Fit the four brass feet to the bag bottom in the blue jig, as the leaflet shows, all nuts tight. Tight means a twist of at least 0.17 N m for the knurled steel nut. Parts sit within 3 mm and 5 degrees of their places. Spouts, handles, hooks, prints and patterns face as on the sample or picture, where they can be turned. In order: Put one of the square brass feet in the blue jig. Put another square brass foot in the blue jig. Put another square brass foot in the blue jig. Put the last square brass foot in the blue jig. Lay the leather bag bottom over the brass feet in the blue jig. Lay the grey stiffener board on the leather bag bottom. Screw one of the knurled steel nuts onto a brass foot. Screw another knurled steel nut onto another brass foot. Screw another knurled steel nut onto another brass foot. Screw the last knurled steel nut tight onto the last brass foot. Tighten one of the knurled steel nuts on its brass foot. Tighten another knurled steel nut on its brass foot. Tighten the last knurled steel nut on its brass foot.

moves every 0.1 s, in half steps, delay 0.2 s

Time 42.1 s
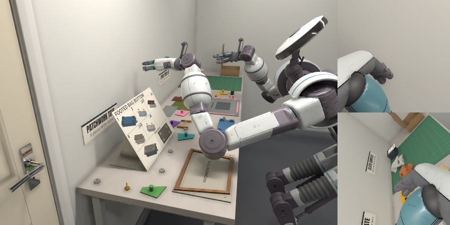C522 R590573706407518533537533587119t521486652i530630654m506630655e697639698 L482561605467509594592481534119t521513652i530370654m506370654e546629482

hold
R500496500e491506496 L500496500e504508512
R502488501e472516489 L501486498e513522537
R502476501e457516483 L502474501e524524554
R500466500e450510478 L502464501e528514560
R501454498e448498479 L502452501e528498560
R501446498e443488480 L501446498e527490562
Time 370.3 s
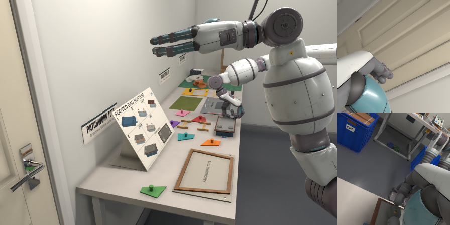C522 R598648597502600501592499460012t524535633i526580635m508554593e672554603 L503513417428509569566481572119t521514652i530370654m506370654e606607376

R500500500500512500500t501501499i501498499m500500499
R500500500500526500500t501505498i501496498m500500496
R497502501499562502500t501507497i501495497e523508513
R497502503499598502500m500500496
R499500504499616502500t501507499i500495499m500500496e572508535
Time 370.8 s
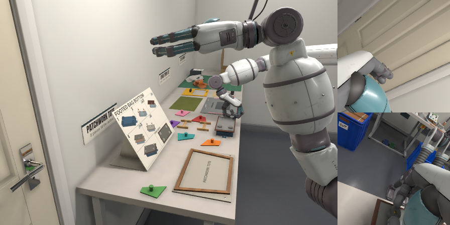C522 R598648597502600501587499451009t524536633i527577635m508554591e673555603 L503513417428509569566481572119t521514652i530370654m506370654e607607376

R500500504497618501500t501506499m500500496
R500500504497618501500m500500496e606494542
R500502504499618502500t501506498i501493498m500500496
R500502504499618504500m500500496e620482539
R502502505499612504500
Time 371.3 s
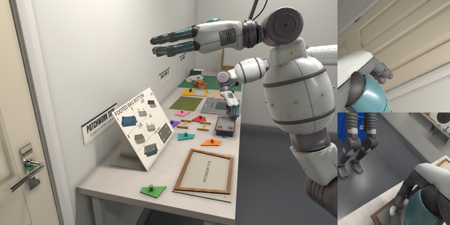C522 R597648597503600501510501400007t523538633i526576635m508555584e691556611 L504513417428509569566481572119t521514652i530370654m506370654e607607376

R502502505499594504500m500501497
R501502503499576504500e572478513
R501504503500568504500
R501504503501562503500
R503504503501556503500
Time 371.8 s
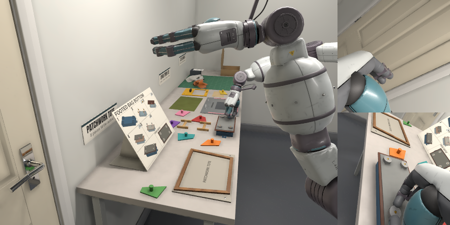C522 R597648598503600500428502431008t523538633i526576635m508555579e715551618 L504513417428509569566481572119t521514652i530370654m506370654e606607376

R503504503499550502500
R502504501499546502500
R502504501502546501500
R502504501502548501500
R502504501502548501500
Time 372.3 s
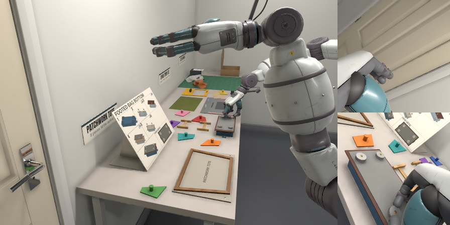C522 R597648598502600500404502474008t524538633i526575635m508556579e723547619 L504513417428509569566481572119t521514652i530370654m506370654e606607376

R502504501500550500500
R502504501500550500500
R502504501502550501500
R502504501502558501500
R504504501502572501500e471512497
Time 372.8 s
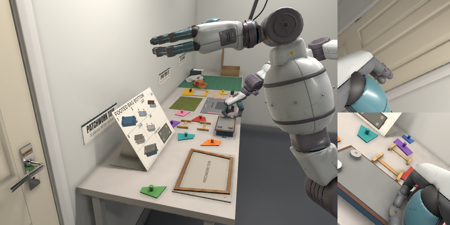C522 R598648598502600499402502518008t523538633i526576635m508556579e726548619 L504513417428509569566481572119t521514652i530370654m506370654e606607376

R502502501502580501500
R502504501503594499500
R503504499503608499500e410526484
R503504499503616497500
R503504499503618497500
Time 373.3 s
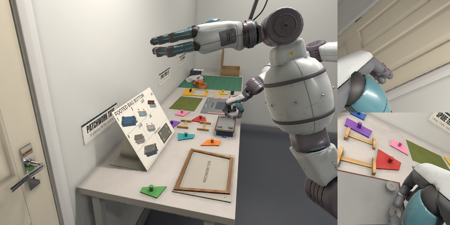C522 R598648599500600499433501574008t524537633i527575635m508556579e718552618 L504513417428509569566481572119t521514652i530370654m506370654e606607377

R501504496503618497500e392538464
R501502496501618496500
R501502498501618496500e407538459
R499504497501616496500t503507498i501494497
R499504497502580494500
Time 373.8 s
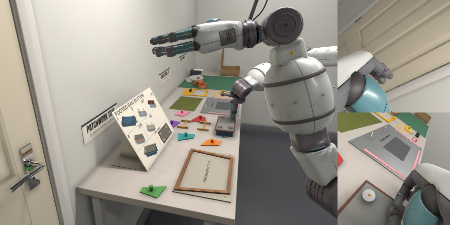C522 R599648598499600500531501595008t523537633i527575635m508556579e693560611 L503513417428509569566481572119t521514652i530370654m506370654e606607377

R500502500500536496500
hold
hold
R499504502t502506498i501495497
R499504502501498498500t500502499i500498499
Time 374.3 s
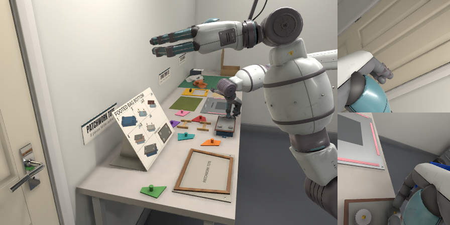C522 R599648598500600501578499563008t524537633i527575635m508556579e683566606 L503513417428509569566481572119t521514652i530370654m506370654e606607377

R499502502501490498500t500499500i500500501
R499502502500476500500i500501500
R499502504500440500500t500499500e529474518
R500500504500404500500t500498500i500501499
R501498503500386500500t500497500i500502500e575458538
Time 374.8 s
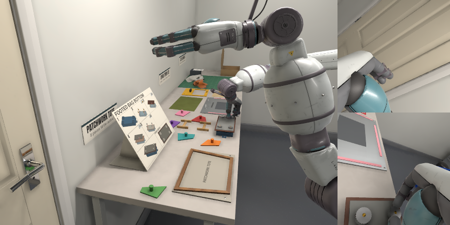C522 R599648598501600501573499569009t524536633i526576636m508556579e683566606 L503513417428509569566481572119t521514652i530370654m506370654e606607376

R502500501500382500500t500495501i499506500m500499503
R499498502500380500500m500499507e601462538
R499496504497380501500t500499500m500500507
R499498502497382501500t500502500m500500508
R499498502497384501500t500503500m500500507e600466520
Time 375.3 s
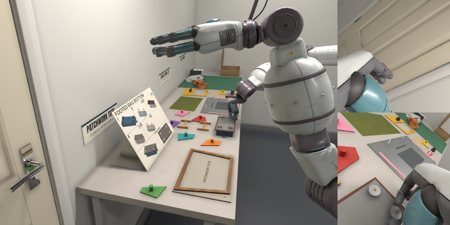C522 R598648599501600501486499599017t524531633i526582635m508555582e702557615 L504513417428509569566481572119t521514652i530370654m506370654e606607376

R500498500499398504500
R497496501499414504500m500500503
R497500501497424503500
R497498501497434501500
R499500502497444501500e510480502
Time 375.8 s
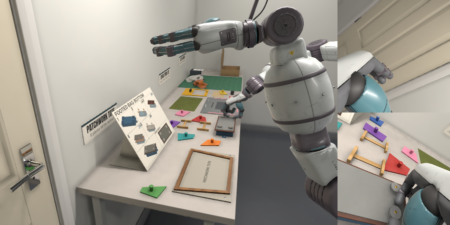C522 R598648598502600501411501546015t524533633i526583635m508554592e723550619 L504513417428509569566481572119t521514652i530370654m506370654e606607376

R498498499497452501500
R496498500497454501500
R497502501498454499500
R497500501498452499500e483494500
R498498499498452499500
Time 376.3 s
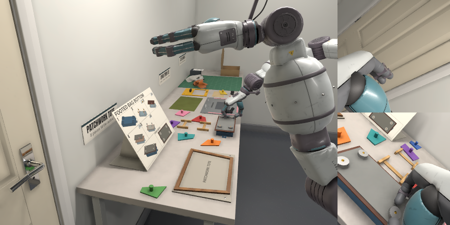C522 R598648598502600501400502497015t524534633i526583635m508554593e725546619 L503513417428509569566481572119t521514652i530370654m506370654e607607376

R498498499499454502500
R498500499500454500500e486522497
R500500500500452500500
R499502497498444499500
R499502497498434499500
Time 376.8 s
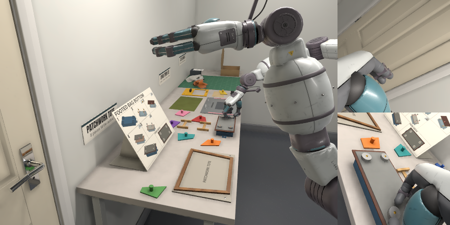C522 R597648598501600501410501456015t524534633i526583635m508554593e722547619 L503513417428509569566481572119t521514652i530370654m506370654e606607376

R497502497499428497500
R499500497501414498500e422520484
R499500497501398498500
R500502496501386498500e384518467
R500502496501382496500
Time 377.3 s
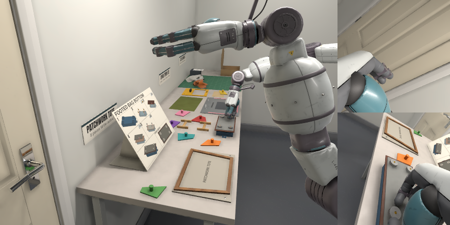C522 R597648598501600500452500412015t524534633i526583635m508554593e710554617 L504513417428510569566481572119t521514652i530370654m506370654e607607376

R499500497503380497500e381506458
R501502498503380497500
R503502499504382495500e411492459
R504500500506382496500
R502498501506410496500
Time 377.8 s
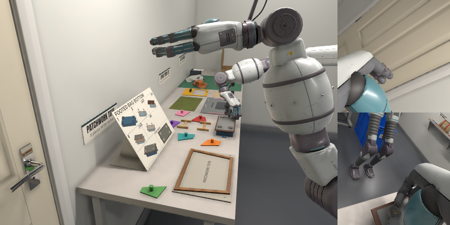C522 R597648597499600499552500414015t524534633i526583635m508554593e683557608 L503514417428510568566481572119t521514652i530370654m506370654e606607377

R501500503504456495500
hold
hold
hold
R500500500t501500500
